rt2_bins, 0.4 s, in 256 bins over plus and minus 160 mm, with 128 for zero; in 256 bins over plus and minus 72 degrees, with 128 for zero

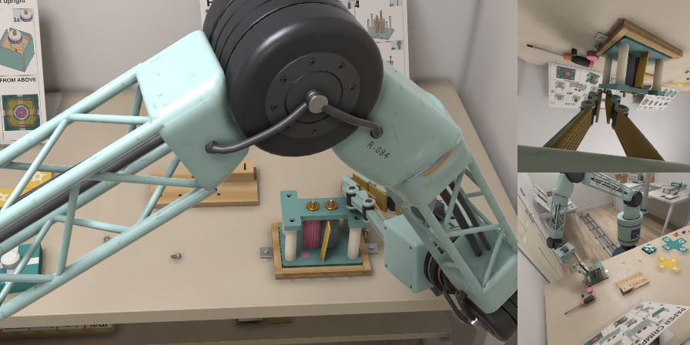R 540 -708 126, 90 37 -24, -38 93 0, 9. Base. Camera -322 -510 869, 77 -3 -63, -5 -100 0

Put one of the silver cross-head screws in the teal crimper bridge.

0 128 128 128 128 128 128 220 128 128 128
